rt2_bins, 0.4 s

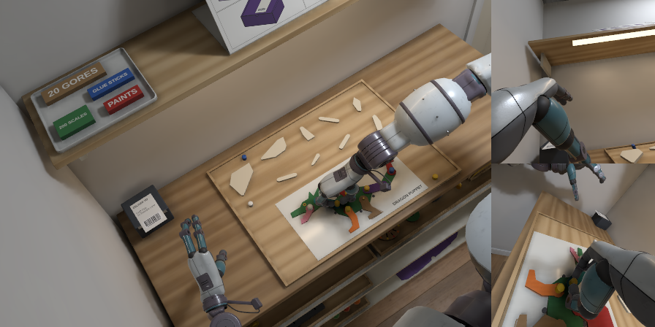R 542 -109 22, 1 0 -100, 57 82 1, 5, tips 24 39 133, 27 75 136, 9 54 85. L 661 268 170, 74 -54 -40, -52 -9 -85, 119, tips 22 14 152, 30 -130 154, 6 -130 154. Base. Camera 26 432 1402, 50 -27 -83, -65 -74 -16

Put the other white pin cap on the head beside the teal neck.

0 128 128 130 128 128 128 232 128 125 128 127 131 128 128 128 132 128 128 128 128 128 128 0 128 128 128 128 128 128 128 128 128 128 128 128
